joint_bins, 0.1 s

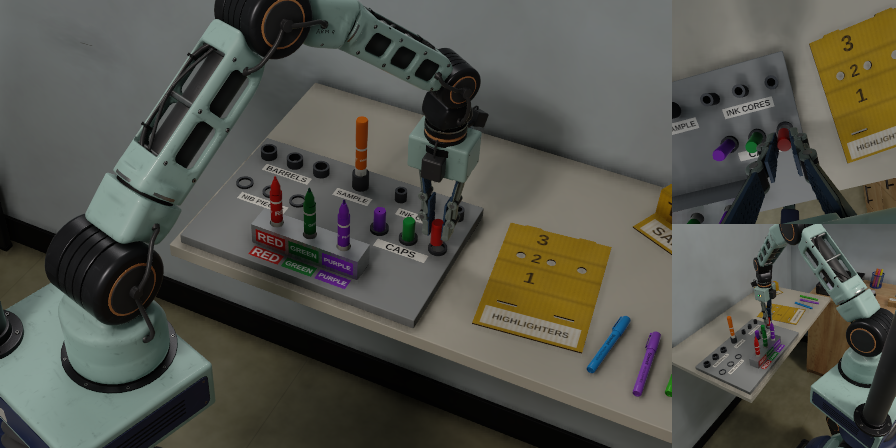R joints -3 44 -14 87 12 50 -34, 589 -66 74, 1 0 -100, 32 -95 1, 19. Torso joints 361. Base. Camera -453 -878 1270, 52 52 -67, 71 -70 0

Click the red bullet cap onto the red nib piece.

124 119 127 134 126 131 132 15 128 128 128 128
